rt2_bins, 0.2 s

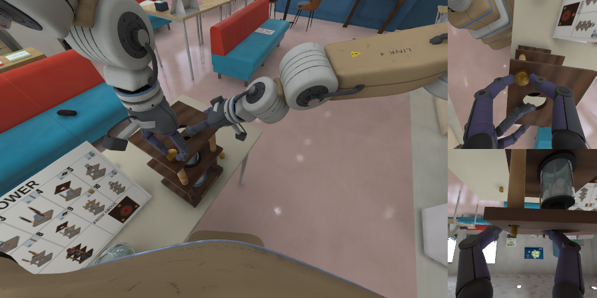R 431 106 308, 39 68 -62, -87 49 0, 62, tips 0 -40 146, 0 38 146. L 289 142 337, 0 -1 -100, 33 94 0, 21, tips 0 18 145, 0 -20 146. Base. Head 4 54. Camera 94 6 635, 58 4 -81, 7 -100 0

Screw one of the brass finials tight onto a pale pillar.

0 128 128 128 128 128 128 159 128 128 128 128 128 128 128 128 128 129 128 49 243 128 128 128 128 128 128 128 128 128 128 128
